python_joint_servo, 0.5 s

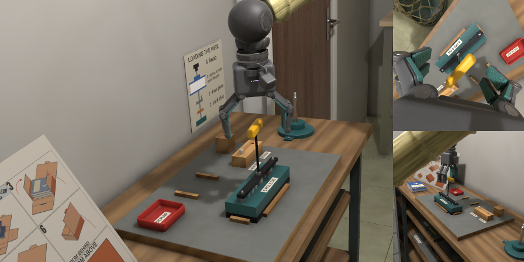R joints 135 30 64 117 -55 -74 -46, 581 -18 183, 0 0 -100, 88 47 0, 110. Torso joints 520. Base. Camera 191 883 568, 48 -80 -36, -87 -48 -10
arm.servo_j([2.353, 0.528, 1.110, 2.037, -0.964, -1.295, -0.797])
arm.gripper.move(0.110)
torso.move(0.520)
base.move(0.000, 0.000, 0.000)

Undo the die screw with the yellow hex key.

arm.servo_j([2.510, 0.442, 0.923, 2.037, -0.834, -1.157, 0.118])
